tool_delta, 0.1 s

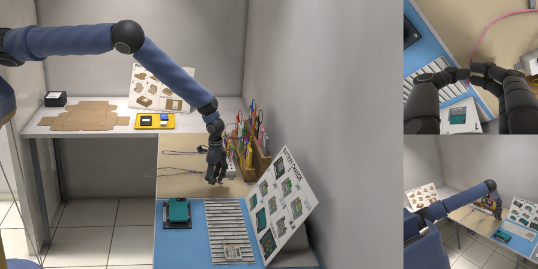R 86 949 1592, 5 100 1, 48 -4 88, 0, tips 0 -13 159, 15 7 159, -15 10 160. Base. Camera 1012, 1 42 91, 100 -3 0

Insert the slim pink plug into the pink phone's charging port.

R500512477497495461501t500504498i500498499m500497498 B500500500
